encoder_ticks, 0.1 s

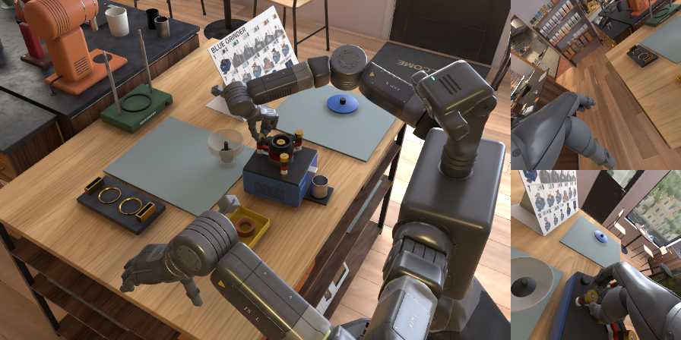R joints 108 14 -117 61 94 -109 144, 560 -210 188, 0 0 -100, -25 -97 0, 20, tips 9 29 123, 24 67 126, 7 62 124, -10 43 56, -22 42 51. L joints 11 109 19 94 106 -78 10, 398 487 409, 0 0 -100, -100 0 0, 96, tips 15 12 123, 21 -106 124, 4 -106 125, -13 -107 122, -28 -104 102. Torso joints 295. Base. Camera 27 858 1142, 34 -65 -68, -90 -44 -2
3281,2212,715,2746,3114,812,3682,20,9,29,123,24,67,126,7,62,124,-10,43,56,-22,42,51,2170,3289,2265,3112,3257,1155,2157,96,15,12,123,21,-106,124,4,-106,125,-13,-107,122,-28,-104,102,295,0,0,2048

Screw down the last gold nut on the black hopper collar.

3322,2224,703,2785,3097,838,3603,30,14,24,124,23,70,126,6,70,125,-10,42,60,-22,40,54,2171,3289,2265,3112,3257,1154,2157,96,15,12,123,21,-106,124,4,-106,125,-13,-107,122,-28,-104,102,295,0,0,2048
